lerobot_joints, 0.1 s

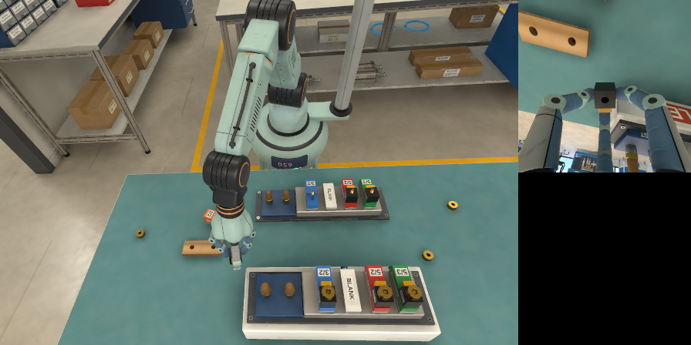R joints 16 18 92 5 45 -92, 537 -149 77, 25 -6 -97, 28 96 1, 31, tips 0 -23 146, 22 12 146, -20 12 146. Torso joints 157. Base. Camera 857 -22 758, -65 -8 -76, -3 100 -8
{"j1.pos": 15.8, "j2.pos": 17.9, "j3.pos": 91.9, "j4.pos": 4.9, "j5.pos": 44.7, "j6.pos": -91.5, "grip.pos": 22, "thumb_x.pos": 0.0, "thumb_y.pos": -23.1, "thumb_z.pos": 146.4, "index_x.pos": 21.5, "index_y.pos": 12.0, "index_z.pos": 146.3, "middle_x.pos": -20.1, "middle_y.pos": 11.9, "middle_z.pos": 146.0, "t1.pos": 157.3, "forward.pos": 0.0, "left.pos": 0.0, "turn_left.pos": 0.0}

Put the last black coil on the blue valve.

{"j1.pos": 14.7, "j2.pos": 11.5, "j3.pos": 101.3, "j4.pos": 5.7, "j5.pos": 34.9, "j6.pos": -77.1, "grip.pos": 12, "thumb_x.pos": 0.0, "thumb_y.pos": -14.9, "thumb_z.pos": 143.3, "index_x.pos": 11.7, "index_y.pos": 4.7, "index_z.pos": 142.0, "middle_x.pos": -10.6, "middle_y.pos": 6.2, "middle_z.pos": 141.2, "t1.pos": 157.3, "forward.pos": 0.0, "left.pos": 0.0, "turn_left.pos": 0.0}
